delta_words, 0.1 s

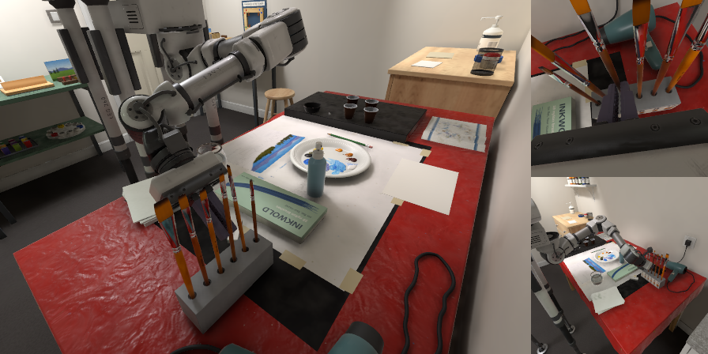R -76 292 285, 58 63 -52, -66 -1 -75, 6. Base. Camera 417, -2 56 83, 100 4 0

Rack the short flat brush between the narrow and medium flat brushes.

R left 1 down 14 tipaway 0 close 6
